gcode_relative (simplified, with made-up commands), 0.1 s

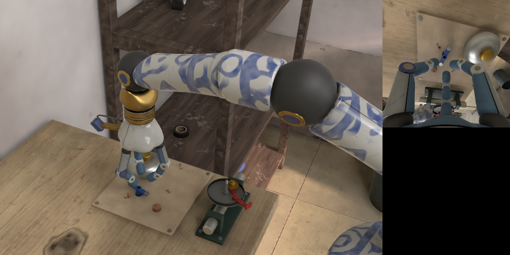R 607 189 61, -1 -1 -100, -4 -100 1, 22, tips 0 -25 145, 14 8 144, -14 8 144. Camera 16 754 784, 51 -62 -59, -76 -65 3

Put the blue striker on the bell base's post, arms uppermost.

G91 G1 X1.3 Y0.8 Z-3.2 A-0.1 B0.1 C1.3 S16.9
M100 (thumb) 0.0 4.5 -2.0
M100 (index) -7.6 -4.3 -3.5
M100 (middle) 7.1 -4.7 -3.9
